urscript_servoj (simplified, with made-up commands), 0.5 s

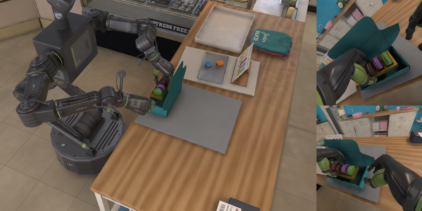R joints 107 62 -100 101 102 -38 55, 551 -175 139, 2 71 -71, 100 -2 1, 12, tips 15 28 125, 15 66 126, 6 43 75, -10 40 66, -22 39 59. L joints 89 8 -67 82 51 -98 62, 563 -25 118, 0 -1 -100, -100 1 0, 35, tips 15 -12 124, 15 -78 125, 7 -45 63, -10 -43 56, -22 -42 50. Torso joints 238. Base. Camera 923 -988 1114, -25 62 -75, 92 38 1
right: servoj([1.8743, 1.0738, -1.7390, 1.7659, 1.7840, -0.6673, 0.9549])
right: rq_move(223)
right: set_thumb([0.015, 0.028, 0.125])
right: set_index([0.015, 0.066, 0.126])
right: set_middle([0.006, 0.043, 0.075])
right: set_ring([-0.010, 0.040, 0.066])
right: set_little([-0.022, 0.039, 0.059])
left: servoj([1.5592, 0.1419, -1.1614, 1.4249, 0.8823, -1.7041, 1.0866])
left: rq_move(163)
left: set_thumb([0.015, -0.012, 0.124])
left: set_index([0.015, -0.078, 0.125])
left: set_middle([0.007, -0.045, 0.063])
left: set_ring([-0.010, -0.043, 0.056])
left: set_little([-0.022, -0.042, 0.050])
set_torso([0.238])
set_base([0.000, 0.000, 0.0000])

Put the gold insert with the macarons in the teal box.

right: set_thumb([0.015, 0.027, 0.125])
right: set_index([0.015, 0.067, 0.126])
right: set_middle([0.006, 0.043, 0.074])
right: set_little([-0.021, 0.039, 0.060])
left: servoj([1.4761, 0.1381, -1.2038, 1.4144, 0.8150, -1.6299, 1.1012])
left: rq_move(203)
left: set_thumb([0.016, -0.025, 0.123])
left: set_index([0.016, -0.066, 0.124])
left: set_ring([-0.010, -0.044, 0.055])
